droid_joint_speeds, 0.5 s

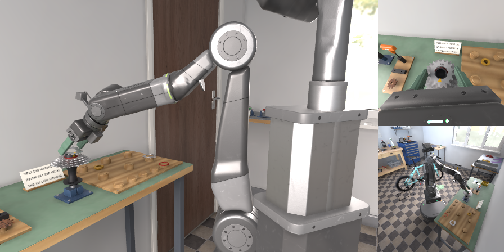R joints -56 10 95 -13 30 17, 427 382 154, 49 53 -69, 73 -68 0, 67. Torso joints 254. Base. Camera -481 353 381, 91 -37 -19, -37 -93 0

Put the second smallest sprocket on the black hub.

[-0.01, 0.01, 0.06, -0.06, -0.08, 0.06, 0.48, 0.000, 0.000, 0.000, 0.000]
